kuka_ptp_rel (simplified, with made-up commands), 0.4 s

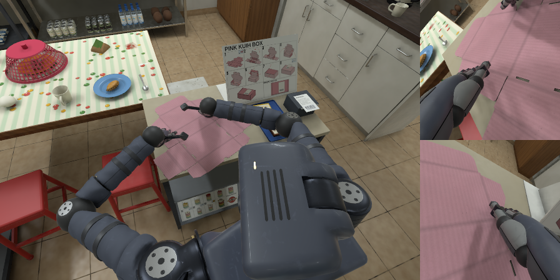R joints 78 16 -84 72 47 -84 82, 663 -73 785, -9 4 -100, 91 -41 -10, 28, tips 55 104 74, 26 140 101, 5 154 102, -18 145 97, -40 123 85. L joints 68 43 -71 106 53 -76 46, 559 145 809, -10 2 -100, -96 25 10, 29, tips 55 -104 74, 26 -141 100, 4 -153 102, -18 -145 98, -40 -123 85. Torso joints 565. Base. Camera 2 169 1596, 56 -22 -80, -34 -94 3

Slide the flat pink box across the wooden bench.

R: PTP_REL {A1 -0.37, A2 -0.42, A3 -1.79, A4 -1.04, A5 0.25, A6 1.55, A7 1.16}
R: GRIP(28.6)
R: SET_index({index_x 0.8, index_y 2.2, index_z -2.0})
L: PTP_REL {A1 -2.80, A2 -0.51, A3 -1.36, A4 -1.36, A5 -3.30, A6 2.72, A7 0.27}
L: GRIP(28.4)
